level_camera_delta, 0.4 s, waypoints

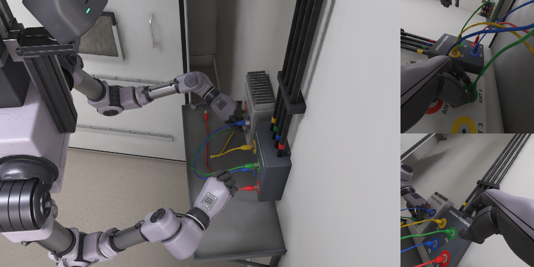R 61 938 564, 52 56 64, 31 -83 47, 13, tips 15 27 125, 22 67 126, 5 43 74, -11 40 66, -27 38 59. L 131 1075 872, 70 70 -12, -24 39 89, 2, tips 16 -34 124, 21 -58 125, 5 -45 62, -12 -43 56, -28 -40 51. Base. Camera 1211, -1 79 62, 100 1 0

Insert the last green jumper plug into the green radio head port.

R504498500500500500499t500500500i500499500m500500499r500500500l500500500 L496500500501499498498t503475490i498523489m500500501r500500500l500500500 B500500500
